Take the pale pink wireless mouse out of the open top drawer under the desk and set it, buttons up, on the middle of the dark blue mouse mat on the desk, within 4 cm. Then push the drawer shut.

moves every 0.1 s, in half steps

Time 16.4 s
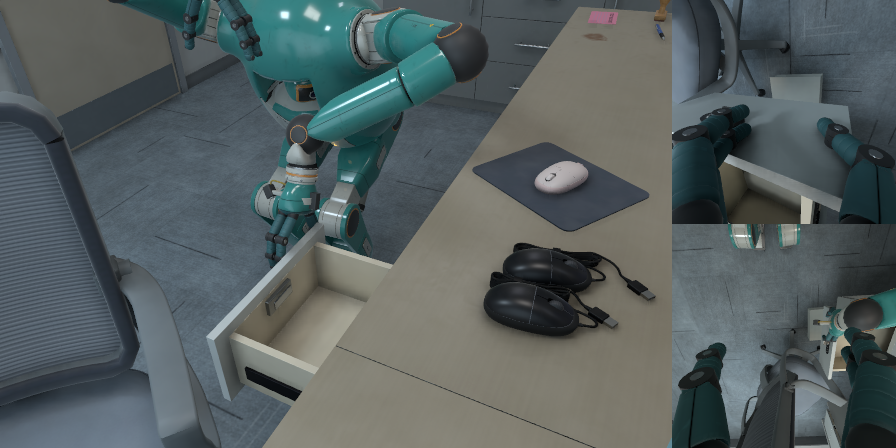C536 R443575498500600500586500449126t500425646i512574647m488574647e390550537 L473664452486592463556538574075t500546646i512454647m488455647e549577476

L599502440503504467500e535494514
L599500440502506466500t500501500e531496511
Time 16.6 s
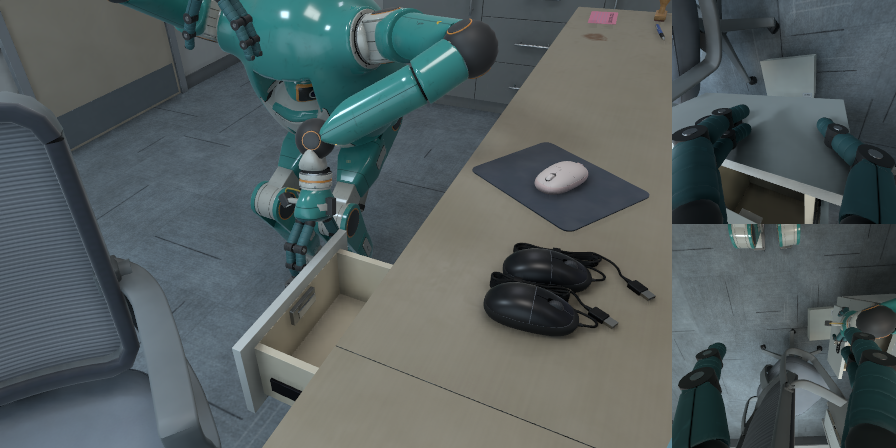C536 R443575498500600500586500449126t500425646i512574647m488574647e390550537 L484664446496593465561531573074t500546646i512454647m488455647e553576477

L599500440500506467500
L598500441498508466500
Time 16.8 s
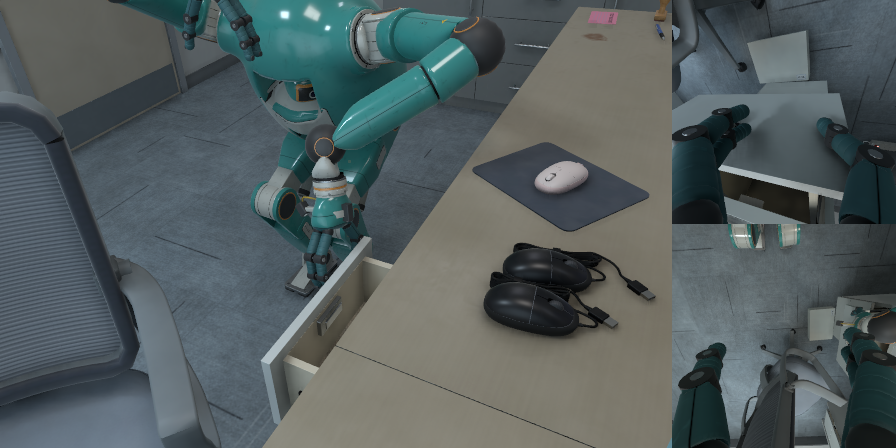C536 R443575498500600500586500449126t500425646i512574647m488574647e390550537 L494664440506593465566523572074t500546646i512454647m488455647e556576479

L589500447499508468500
L577498454499508472500t500502500
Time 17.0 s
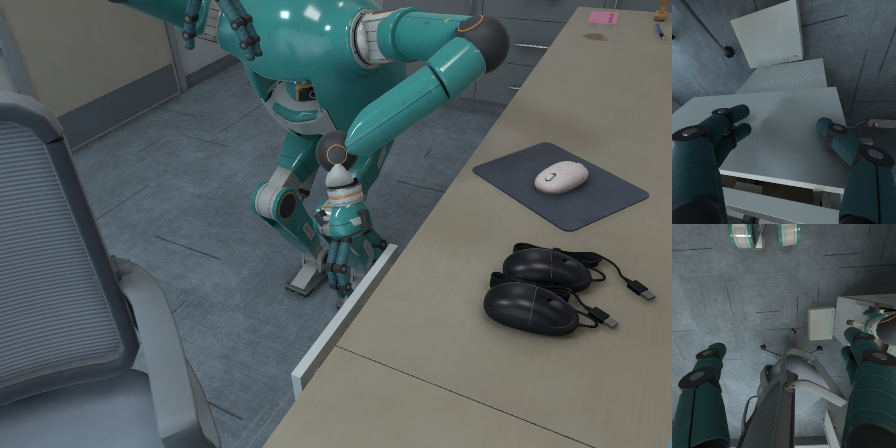C536 R443575498500600500586500449126t500425646i512574647m488574647e390550537 L504664434516592464570515570074t500546646i512454647m488455647e557575479

L564498463498508478500
L551500468497506480500
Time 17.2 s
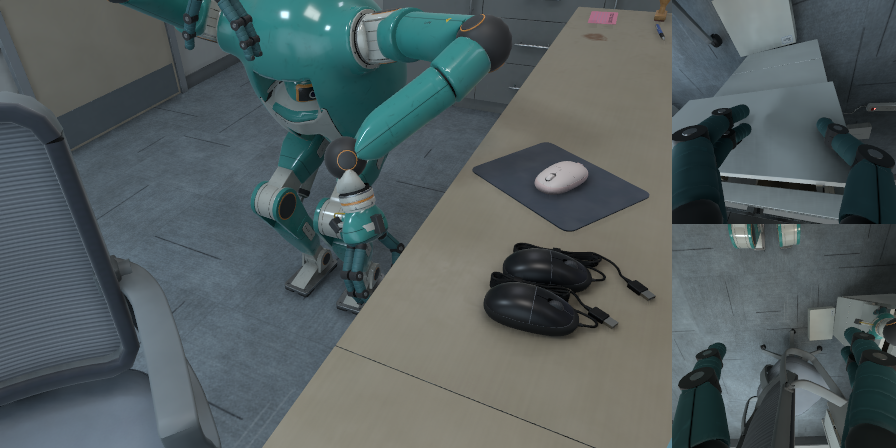C536 R443575498500600500586500449126t500425646i512574647m488574647e390550537 L512664430523590463573509567074t500546646i512454647m488455647e558575480

L541500475498504485500
L531500481498504489500t500502500
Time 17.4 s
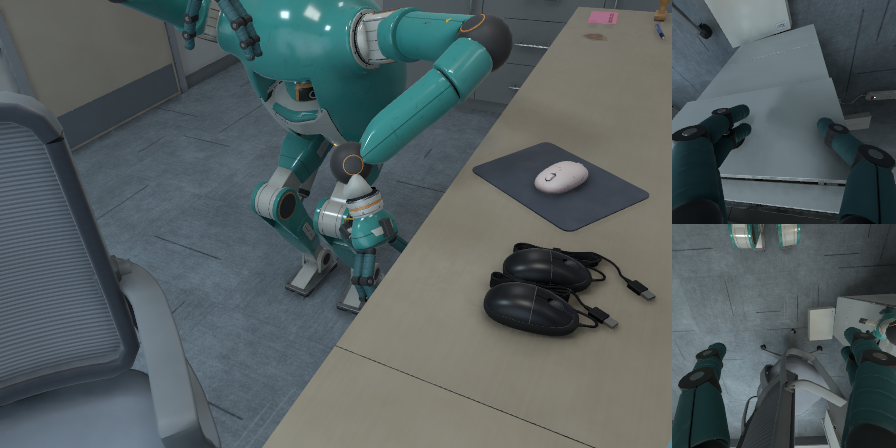C536 R443575498500600500586500449126t500425646i512574647m488574647e390550537 L516664427527588462575505566074t500546646i512454647m488455647e558575480

L519500488499502494500
hold
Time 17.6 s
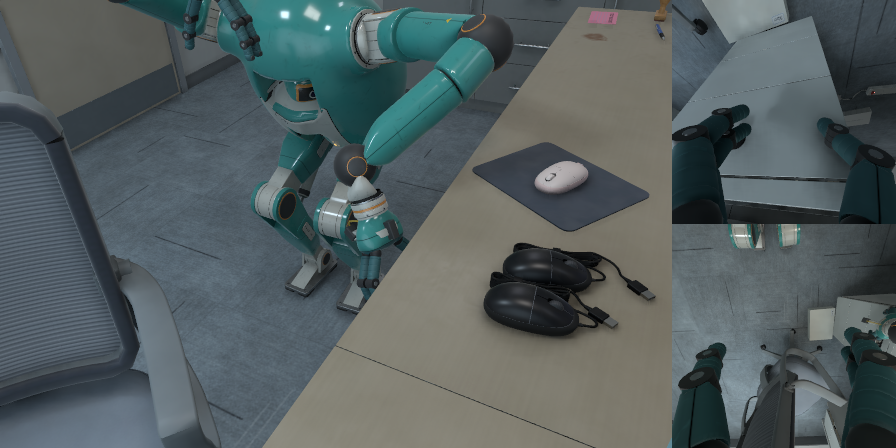C536 R443575498500600500586500449126t500425646i512574647m488574647e390550537 L518664426529588462575504566074t500546646i512454647m488455647e559575480

hold
L505500497499502498500
